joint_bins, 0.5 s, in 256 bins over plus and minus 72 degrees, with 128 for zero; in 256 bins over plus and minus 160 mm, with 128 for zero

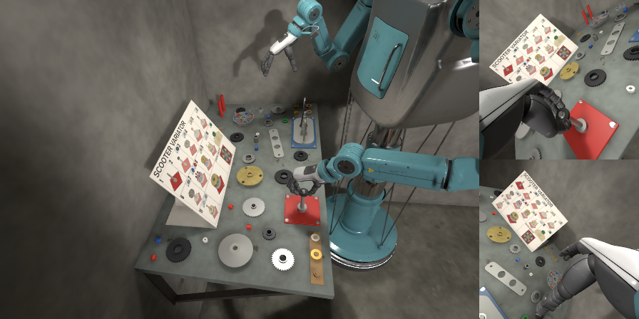R joints 18 11 -16 136 5 -114 21, 394 -183 319, 0 0 -100, 100 0 0, 96, tips 15 -12 123, 21 106 124, 4 106 125. L joints 8 52 -37 106 38 -41 13, 390 257 108, 1 -3 -100, -89 46 -2, 23, tips 15 -27 124, 21 -66 125, 4 -65 125. Torso joints 511. Base. Camera 546 760 757, 5 -73 -69, -99 5 -12

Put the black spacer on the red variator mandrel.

128 128 128 128 128 128 128 255 128 128 128 128 128 128 128 128 128 128 126 127 124 127 130 127 21 128 128 128 128 128 128 128 128 128 128 128 128 128
